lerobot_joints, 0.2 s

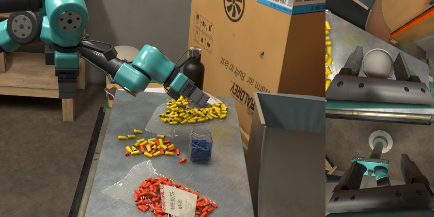R joints -17 21 72 -8 93 8, 585 -236 319, -7 18 -98, 15 -97 -19, 82. L joints -17 58 61 -67 16 -100, 942 24 141, 83 -19 -53, 5 -92 40, 67. Camera 764 -1351 893, 4 87 -50, 100 -2 5
{"right_j1.pos": -16.6, "right_j2.pos": 21.5, "right_j3.pos": 72.1, "right_j4.pos": -7.9, "right_j5.pos": 92.7, "right_j6.pos": 8.4, "right_grip.pos": 87, "left_j1.pos": -17.1, "left_j2.pos": 57.7, "left_j3.pos": 61.2, "left_j4.pos": -66.8, "left_j5.pos": 15.7, "left_j6.pos": -99.9, "left_grip.pos": 71}

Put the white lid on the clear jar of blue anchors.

{"right_j1.pos": -15.5, "right_j2.pos": 24.1, "right_j3.pos": 67.5, "right_j4.pos": -2.6, "right_j5.pos": 94.4, "right_j6.pos": 2.8, "right_grip.pos": 87, "left_j1.pos": -19.3, "left_j2.pos": 53.6, "left_j3.pos": 68.8, "left_j4.pos": -61.3, "left_j5.pos": 7.6, "left_j6.pos": -86.2, "left_grip.pos": 62}
